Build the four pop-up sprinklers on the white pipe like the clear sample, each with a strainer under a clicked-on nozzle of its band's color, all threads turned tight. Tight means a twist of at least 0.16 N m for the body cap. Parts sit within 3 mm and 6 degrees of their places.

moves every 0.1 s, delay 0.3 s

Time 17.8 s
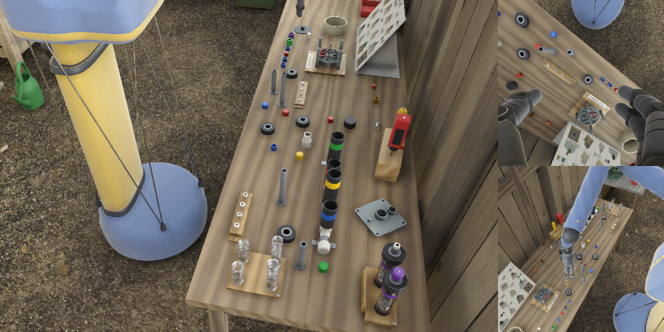C544 R536675636499600501454499589114t500428677i515564678m485564678e508524550

R488549483501473500500t500509500i500488500m500488500e517541487
R488550482501473500500t500510500i500488500m500488500e515540490
R488548483500474500500t500510500i500488500m500488500e515545487
R490541486500477500500t500509500i500488500m500488500e513544485
R491533489500481500500t500511500i500488500m500488500e510540484
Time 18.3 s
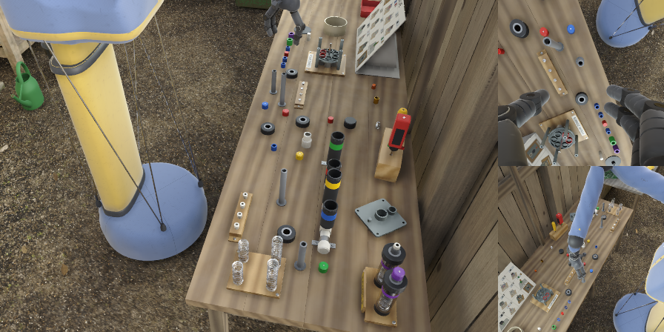C544 R531699627497600502419496559086t500439677i515548678m485548678e513537548

R494524492500486499500t500512500i500488500m500488500e507531488
R495516496500491499500t500512500i500495500m500495500e505525490
R497507498t500512500i500496500m500496500e503516494
R498502500499499500500t500512500i500498500m500498500
Rt500504499i500496499m500496499
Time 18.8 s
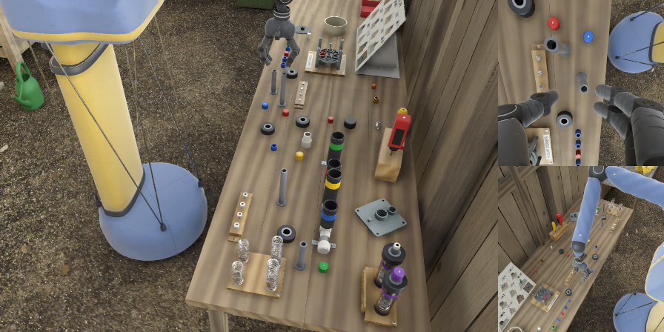C544 R526721619496600501403495522049t500457677i515528678m485528678e520559540

Rt500515495i500486496m500486496
Rt500502500i500499500m500499500
Rt500514497i500492498m500492498
R498498501t500498502i500507502m500507502
R498498502
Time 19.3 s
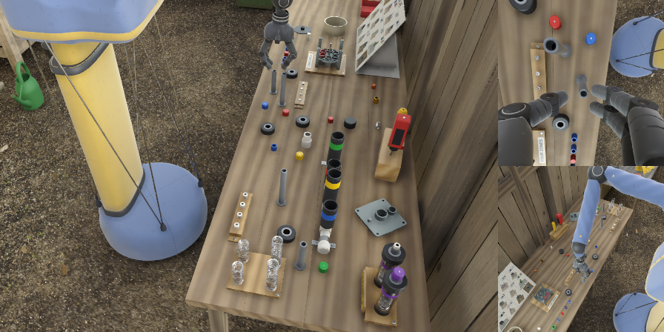C544 R525722619496600501402496520023t500474674i515520676m485520676e520561540

R499498502
Rt500497501
hold
hold
R499506502t500504500i500495500m500495500
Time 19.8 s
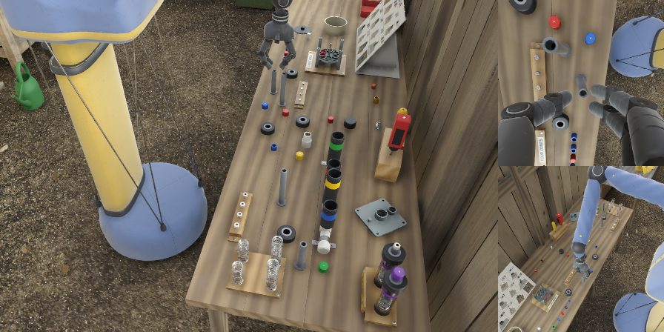C544 R525722619496600501402496520029t500473676i515525678m485525678e520560540

R498513503
R498515503t500504500
R499513502t500504500i500495500m500495500
R500510502t500504500i500495500m500495500
R499508501t500504500i500495500m500495500e502517494
Rt500504500i500495500m500495500
